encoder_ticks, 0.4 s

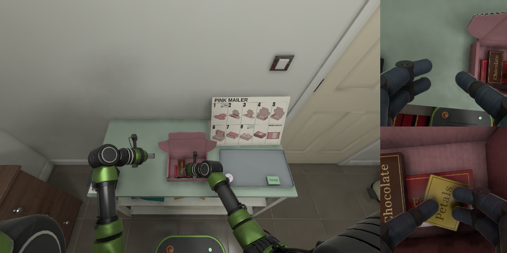R joints -22 -3 83 36 -52 87, 504 -22 47, 38 -3 -93, 2 -100 4, 14, tips 0 -14 141, 12 18 144, -12 16 142. L joints 11 -11 123 44 -92 79, 489 209 239, 44 1 -90, 2 -100 0, 26, tips 0 22 145, 12 -21 146, -12 -21 147. Torso joints 739. Base. Head 0 54. Camera 133 0 985, 57 0 -82, 0 -100 0
1793,2015,2996,2461,1458,3035,14,0,-14,141,12,18,144,-12,16,142,2174,1917,3444,2547,1002,2952,26,0,22,145,12,-21,146,-12,-21,147,739,0,0,2048,2048,2666

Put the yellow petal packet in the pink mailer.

1796,2019,2979,2470,1466,3022,64,0,-41,145,12,36,147,-12,47,147,2173,1920,3441,2546,1002,2954,25,0,22,145,12,-21,146,-12,-22,146,738,0,0,2048,2047,2667
